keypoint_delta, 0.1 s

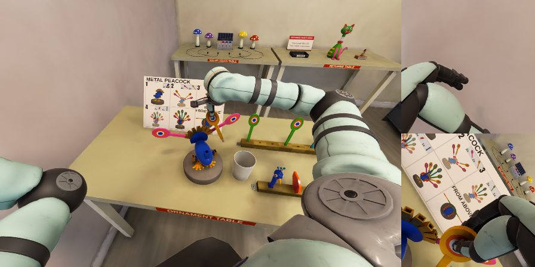R 43 356 491, 7 100 4, -10 -3 99, 1, tips 13 31 104, 18 45 105, 4 45 105. L -591 84 71, -69 20 69, 67 -17 72, 81, tips 13 10 103, 18 -89 104, 3 -89 105. Base. Head -28 43. Camera 655, 0 68 73, 100 0 0

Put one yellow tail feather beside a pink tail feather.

R441491487517498507517499498t501512495i499492497m501495498 L500500500501500500500500500 B500500500
